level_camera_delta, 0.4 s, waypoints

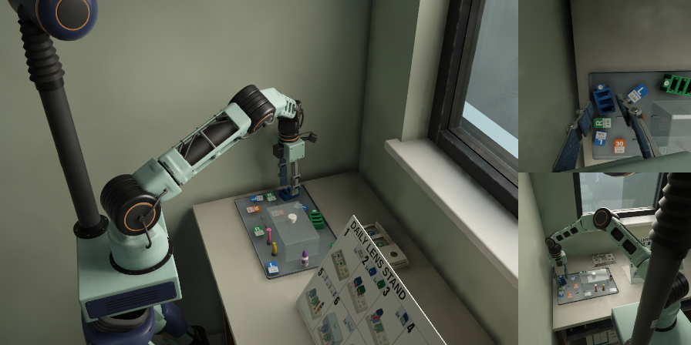R 56 1057 1426, -1 100 0, 51 0 -86, 52. Base. Camera 1110, -2 58 82, 100 4 0

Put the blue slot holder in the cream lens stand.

R500512501500500500500 B500500500
